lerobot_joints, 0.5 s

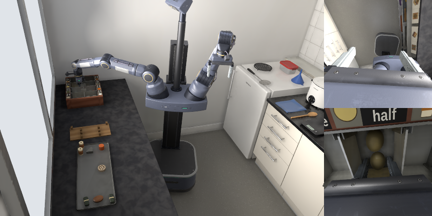R joints 104 63 -18 28 24 72 -42, -136 -798 37, 0 0 -100, -95 -30 0, 44. L joints -19 15 3 60 -21 111 15, 427 208 517, 0 0 -100, 0 -100 0, 110. Torso joints 563. Base. Camera 1895 -126 1248, -83 1 -56, -2 100 5
{"right_j1.pos": 104.4, "right_j2.pos": 62.7, "right_j3.pos": -18.2, "right_j4.pos": 28.4, "right_j5.pos": 24.1, "right_j6.pos": 71.8, "right_j7.pos": -41.9, "right_grip.pos": 40, "left_j1.pos": -18.6, "left_j2.pos": 15.4, "left_j3.pos": 3.0, "left_j4.pos": 60.2, "left_j5.pos": -20.8, "left_j6.pos": 110.8, "left_j7.pos": 15.2, "left_grip.pos": 100, "t1.pos": 563.0, "forward.pos": 0.0, "left.pos": 0.0, "turn_left.pos": 0.0}

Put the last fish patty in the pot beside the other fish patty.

{"right_j1.pos": 104.3, "right_j2.pos": 60.1, "right_j3.pos": -18.3, "right_j4.pos": 29.8, "right_j5.pos": 23.8, "right_j6.pos": 73.2, "right_j7.pos": -42.1, "right_grip.pos": 37, "left_j1.pos": -18.5, "left_j2.pos": 15.4, "left_j3.pos": 3.0, "left_j4.pos": 60.2, "left_j5.pos": -20.7, "left_j6.pos": 110.8, "left_j7.pos": 15.1, "left_grip.pos": 100, "t1.pos": 563.0, "forward.pos": 0.0, "left.pos": 0.0, "turn_left.pos": 0.0}
